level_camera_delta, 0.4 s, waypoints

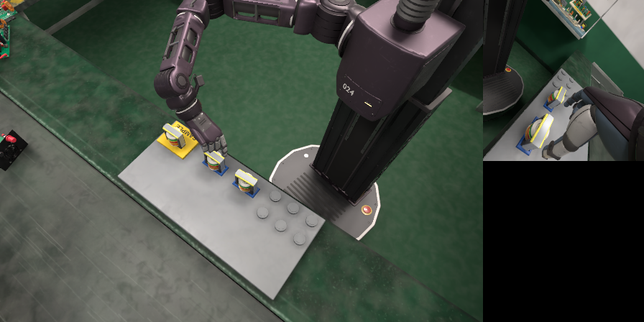R -80 732 455, -2 100 -1, 77 1 -63, 50, tips 13 -3 104, 13 82 105, 5 37 62, -8 34 55, -18 33 50. Base. Camera 1617, 0 87 48, 100 0 0

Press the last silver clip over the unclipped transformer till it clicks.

R500453500500500500500t500500500i500499500m500500500r500500499l500501499 B500500500
